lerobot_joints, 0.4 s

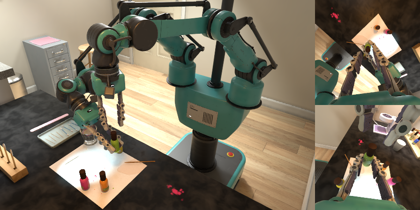R joints 7 54 122 60 95 87, 697 -40 116, 2 87 -50, 100 -2 0, 25. L joints -18 49 86 0 90 -101, 696 -34 213, 0 0 -100, 88 -48 0, 35. Torso joints 19. Camera 1088 420 644, -68 -50 -54, -59 81 1
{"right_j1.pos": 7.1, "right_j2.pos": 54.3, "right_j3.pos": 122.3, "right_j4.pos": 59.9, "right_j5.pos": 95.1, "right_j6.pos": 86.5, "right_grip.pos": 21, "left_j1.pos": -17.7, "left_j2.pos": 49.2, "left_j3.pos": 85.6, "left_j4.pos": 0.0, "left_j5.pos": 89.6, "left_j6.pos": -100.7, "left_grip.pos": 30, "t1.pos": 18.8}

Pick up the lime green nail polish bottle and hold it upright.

{"right_j1.pos": 7.2, "right_j2.pos": 54.3, "right_j3.pos": 122.3, "right_j4.pos": 59.9, "right_j5.pos": 95.1, "right_j6.pos": 86.5, "right_grip.pos": 0, "left_j1.pos": -17.7, "left_j2.pos": 49.3, "left_j3.pos": 85.5, "left_j4.pos": 0.0, "left_j5.pos": 89.7, "left_j6.pos": -157.7, "left_grip.pos": 30, "t1.pos": 18.8}
